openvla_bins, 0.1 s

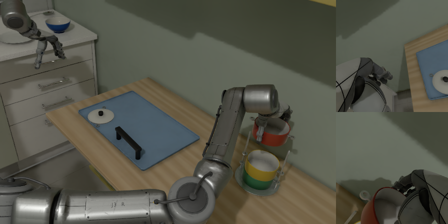R 332 49 1028, 9 73 68, 71 -53 47, 104, tips 8 -17 131, 26 112 134, 6 112 135, -12 109 131. L -465 -203 1235, -7 82 56, -45 48 -76, 104, tips 9 10 133, 25 -112 135, 6 -113 135, -11 -113 131. Base. Camera 830, 7 -82 -56

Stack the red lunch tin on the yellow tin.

128 128 128 128 127 128 240 128 128 128 128 128 128 128 128 128 128 128 128 128 128 128 128 128 128 255 128 128 128 128 128 128 128 128 128 128 128 128 128 128 128
